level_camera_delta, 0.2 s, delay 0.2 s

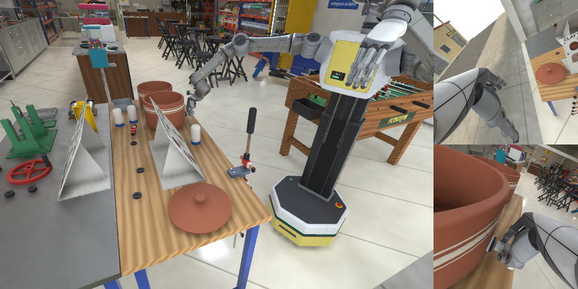R -164 627 1354, -23 97 -10, -35 1 94, 11, tips 15 30 134, 21 66 136, 7 49 68, -11 46 60. L 406 160 612, 0 100 0, 70 0 72, 104, tips 9 10 133, 25 -112 135, 7 -113 135, -11 -113 131. Base. Camera 1481, 2 54 84, 100 -4 0

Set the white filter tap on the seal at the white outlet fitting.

R499500500500500500504t500496499i503503499m500500500r500500500 L500500500500500500500 B500500500
